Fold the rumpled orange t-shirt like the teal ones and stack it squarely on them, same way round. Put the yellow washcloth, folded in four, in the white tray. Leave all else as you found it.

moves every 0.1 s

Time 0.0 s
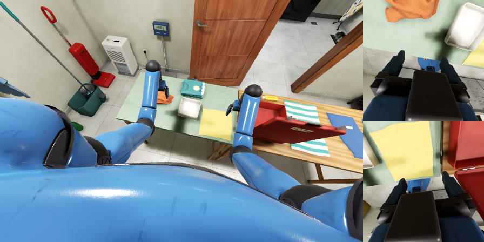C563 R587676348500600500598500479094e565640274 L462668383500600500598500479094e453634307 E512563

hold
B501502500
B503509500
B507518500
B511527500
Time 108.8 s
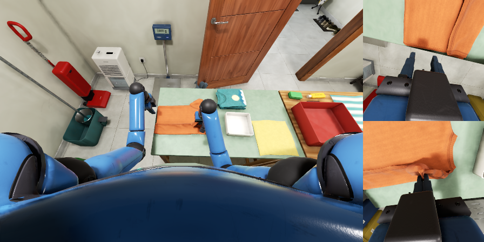C564 R529677335500599511600500499004e548649257 L451680361518598509500509400043e443644279 E500563

R501515516492500500500
R501516514492500500500
R500517512492500500500
R500519511492500500500
R500518510493500500500
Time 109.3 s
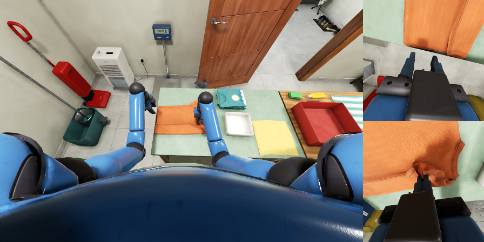C564 R529686343500600494600500499004e546647270 L451680362517598509500509400043e443644279 E500563

R500516509493500500500
R500512506495500500500
R500508504497500500500
hold
hold
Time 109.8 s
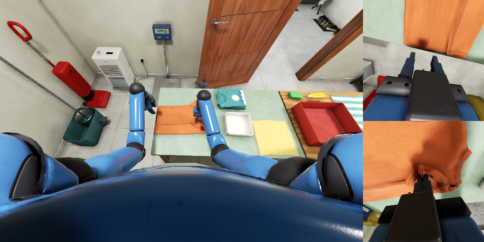C564 R529692346500599486600500499004e545644276 L451680362518598509500509400043e443644279 E500563

hold
hold
hold
R500501500500500500509
R500501501500500500522
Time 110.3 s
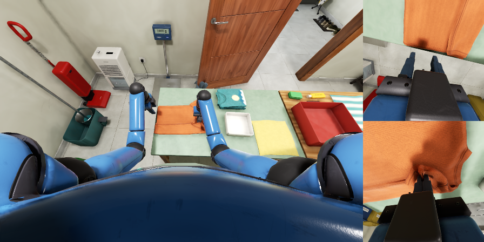C564 R529693346500599486600500499004e545644276 L451680362518598509500509400043e443644279 E500563

R500501502
R500501504500500500523
R501501506501499500500
R501500509502498500507
R500500513503498500500
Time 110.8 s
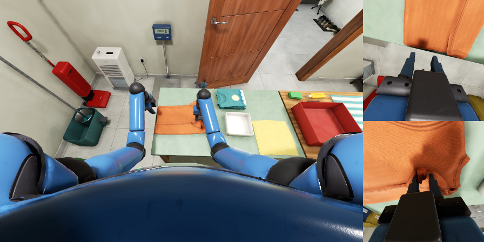C564 R530693349500599488600500501028e545644278 L451680362518598509500509400043e443644279 E500563

R500500516503498500500
R501499518503497500500
R501499518503497500500
R501499516503498500500
R501499514503497500503
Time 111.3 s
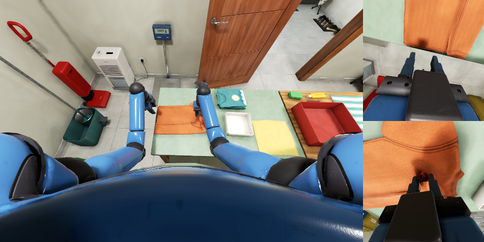C564 R530693359501600493600500506028e544641284 L451680362518598509500509400043e443644279 E500563

R501498512504492500500
R501498510504488500500
R502497509505485500500
R503495509505484499500
R503494509505483499500
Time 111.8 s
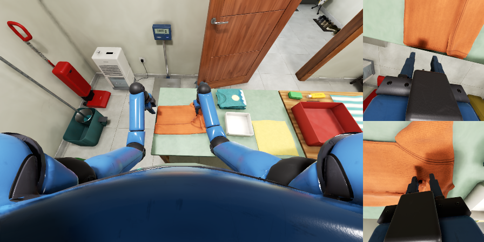C564 R531691365502600502595497531031e544640285 L451680362518598509500509400043e443644279 E500563

R503493509505483499500
R504492508505483499500 L500499501501500500500
R504491508505482499503 L501499502502500501500
R504490508505482499500 L501498503502500501500
R504490509506482500504 L502497504503500501500
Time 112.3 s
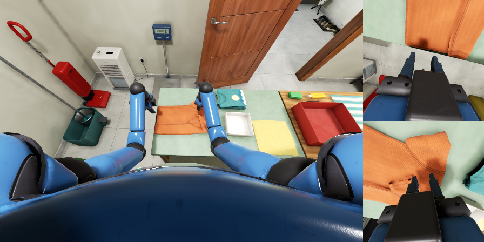C564 R533686369501599512579492561034e545641284 L451679363517598511500512401043e443644279 E500563

R504489509506482500500 L502496505503499501500
R504489507505482499500 L502496505503499501500
R504489507505482499500 L502496507503500501500
R504489507505483499500 L503496507503500502500
R504489507505484499500 L504495508503500502500
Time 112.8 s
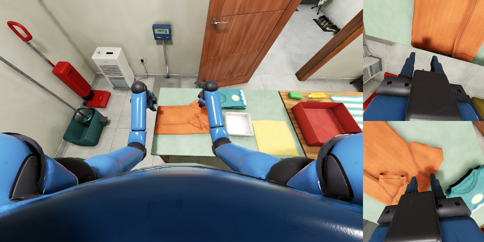C564 R536680374496597522554483583035e547641283 L453677366514598517500517402043e444643280 E500563

R503489506505484499503 L504494508503500501500
R503489505504485499500 L503495508503500501500
R503490504504486500500 L503495508503499501500
R503490504504487500500 L503495508503499501500
R503491504504488499500 L503495507
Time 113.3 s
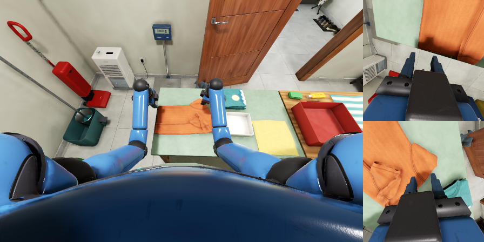C564 R537675376491595528529476593038e549641283 L455674371512597523501523403043e445643281 E500563

R503492504503490499500 L503495506502500501500
R503493503502491500500 L503496506
R502494502502493500500 L502497505502500500500
R501495502502494500503 L502497504
R501496501501496500500 L501497503501500500500
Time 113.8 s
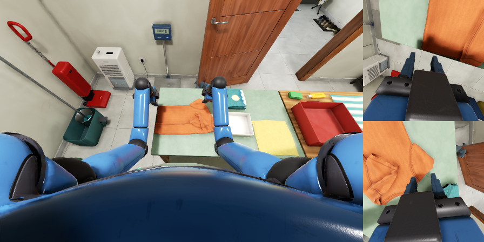C564 R538672378487594530515472595038e550641284 L456673373511596525501525403043e446642283 E500563

R501497501501498500500 L501498502
hold
R500500500500499500500
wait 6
L500499499
hold
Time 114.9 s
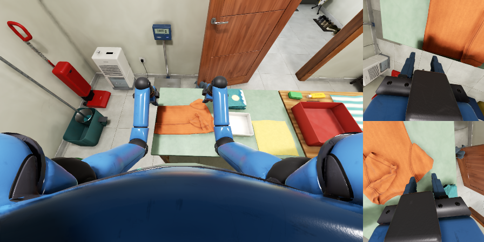C564 R539671378486594531513471595041e550641284 L456672374511596525501526403043e446642283 E500563

hold
hold
R500502499 L500502500
R500508500e500509500 L500508500e500509500
R500517500e500518500 L500517500e500518500
R500523500e500522499 L500522500e500522499
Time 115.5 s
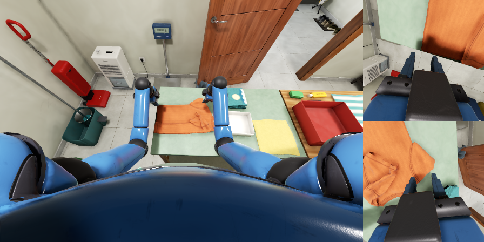C564 R539672378486594531513471595041e550641284 L456673374511596526501526403043e446642283 E500563

R500524500e500521499 L500524500e500521498
R500523500e500520499 L500523500e500521498
R500518500e500520500 L500518500e500520500
R500510499e500517502 L500510500e500517502
hold
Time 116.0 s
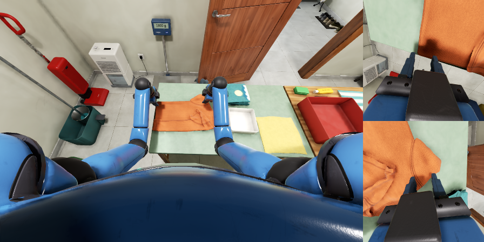C564 R539672378486594530513471595041e550642284 L456673374511596525501526403043e446643283 E500563

R500499500
hold
hold
hold
R499501503499500499500 L500501501499500501500
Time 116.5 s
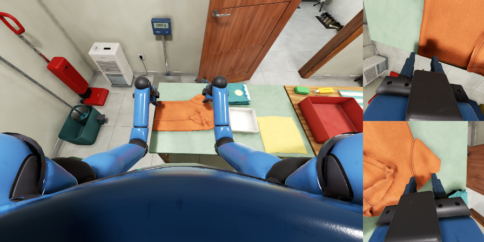C564 R539671378486594531513471595041e550641284 L456672374511596526501526403043e446642283 E500563

R498502508497499499500 L501501504498500501500
R498502514495498498500 L502502507496500501500
R497504519494498497500 L502504509494500502497
R496505522492498497500 L503504511493500502500
R496506523491497496500 L503504511492500502500
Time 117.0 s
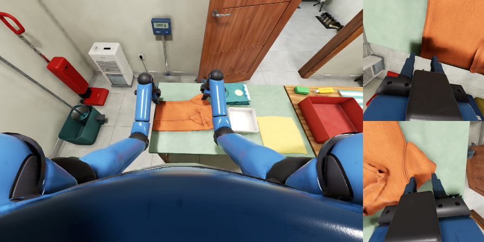C564 R537673386489597520509481598041e548634297 L457674378508598517500517401043e447638291 E500563

R497505522490496496500 L503505511492500503500
R497505520490496496500 L502505510492500503500
R498506515491497496500 L502505507492500503500
R499507510492497496500 L502506504493500502500
R499508505495498498500 L501508502496500501500
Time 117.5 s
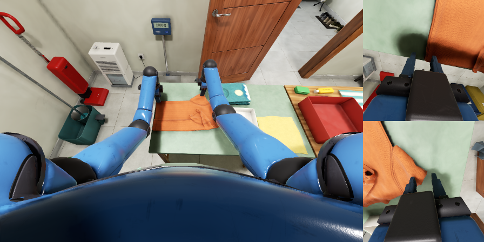C564 R536677396496600501501499600041e545615316 L459677382503600501499501400040e449629303 E500563

R499509503 L501509501
R500511502 L501511500
R500512501 L501511500
R500510501 L501510500
R499507501 L500507501
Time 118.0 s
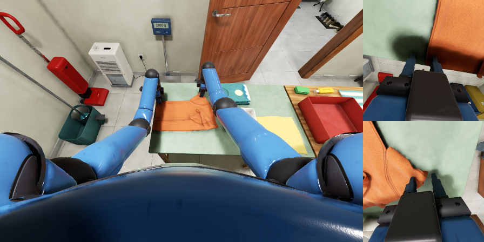C564 R536683398496600500501500600041e545610319 L459683383503600500499500400040e450629303 E500563

L500503500
R500501500 L500501500
hold
hold
hold
R500501500500500500492 L500501500500500500494
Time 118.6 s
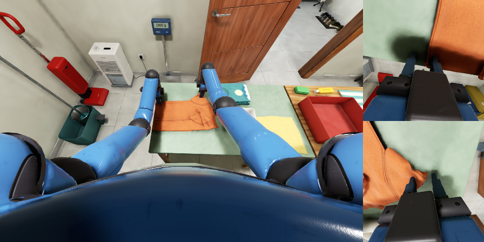C564 R536684398496600500501500600041e545610320 L459684383503600500499500400040e450628304 E500563

R500501499 L500501499
R500500499500500500486 L500501499500500500487
R500501498 L500501498
R500501497500500500490 L500501497500500500487
R500500497500500500490 L500501496
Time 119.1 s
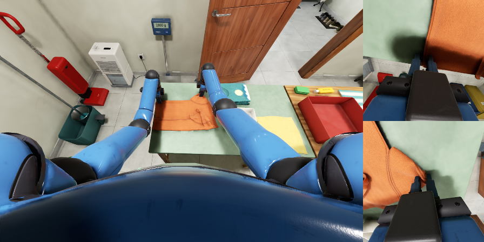C564 R536684397496600500501500600017e545611319 L459684382503600500499500400020e450629303 E500563

R500500497500500500494 L500501496500500500493
R500501496 L500501496
R500501496500500500495 L500501495500500500493
R500500497 L500501495500500500494
R500501497 L500501497500500500495
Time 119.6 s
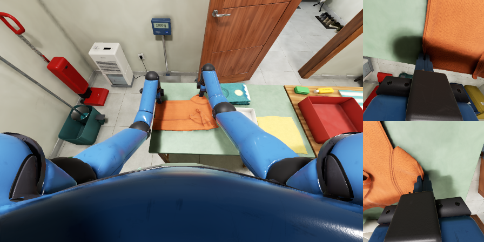C564 R536684395496600500501500600005e545615316 L459684380503600500499500400003e450631301 E500563

L500501498
R500501498 L500501498
hold
hold
hold
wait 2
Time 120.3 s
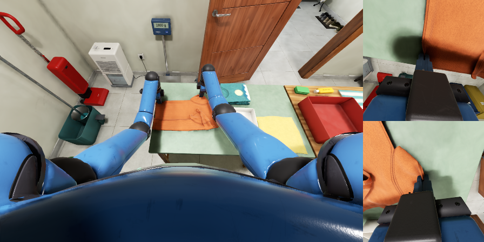C564 R536684394496600500501500600005e545616315 L459684380503600500499500400002e450631300 E500563

R500497499501500500500 L499499499
R500492497502500500500 L499497498501500499500
R500485495504500500500 L500493497503500499500
R499479493506500500500 L500489496504500499500
R499476490507500501500 L500487494504500500500
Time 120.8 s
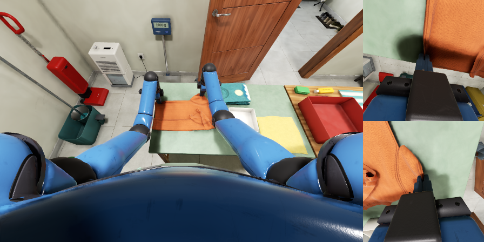C564 R535678392496600506501494600005e545623309 L459681378504600504499504400002e449633297 E500563

R500476489507500501500 L500486494504500500500
R500478488507500501500 L501488494504500499500
R500480487506501501500 L500490495504500499500
R500483486506501500500 L500491494504500499500
R499486484506500500500 L500492492504500499500
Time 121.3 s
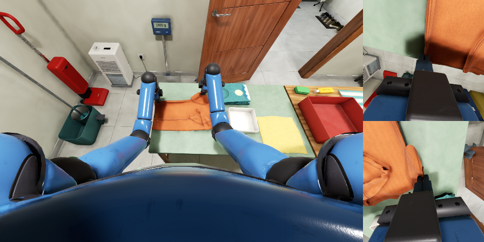C564 R535666385495598519502481598005e546633298 L459675375505599512500512401002e448637291 E500563

R499487480506500501500 L500493490505500500500
R500488478507500501500 L500493489505500500500
R500489477507500500500 L500493489504500499500
R499490476506500500500 L500494489504500499500
R499493476506500501500 L500496489505500500500
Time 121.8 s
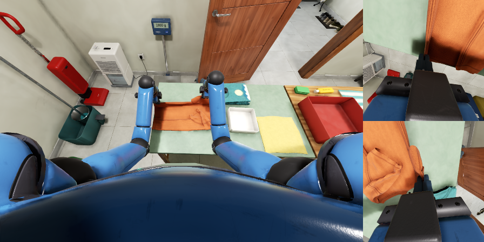C564 R535660373494595532502468595005e547641284 L459671370506598520500520402002e448642283 E500563

R500496477506500501500 L500498489505500500500
R500499477505500500500 L500500490504500499500
R500503477504500500500 L500501491504500499500
R500506478503500500500 L500503492505500500500
R500508478503500500500 L500505492505500500500
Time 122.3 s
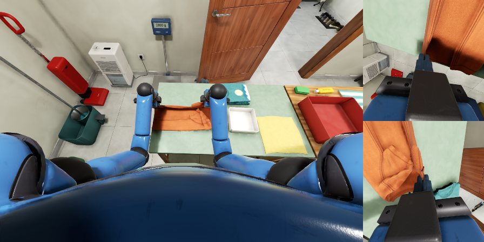C564 R535660360494591541502459591005e548647268 L459671364507595529500529404002e447646274 E500563

R500510479503500500500 L500506492504499500500
R500511480503500500500 L500506492504499500500
R500512482504500500500 L500506492505500500500
R501513483503500500500 L500506493505500500500
R501515485502500500500 L500508494504500501500
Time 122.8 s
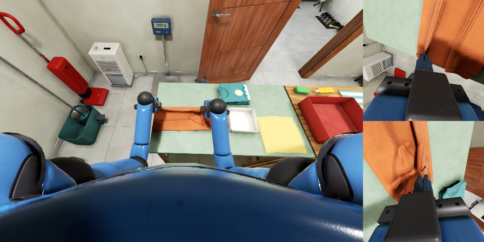C564 R535666350494588546502454589005e550650252 L459675360507593537501537407002e446648264 E500563

R500517487 L500509494503500501500
R500519488500500499500 L500510494503500501500
R501520489 L500509494503500501500
R500517491500501499500 L500508495
R500512494 L500505497502500500500
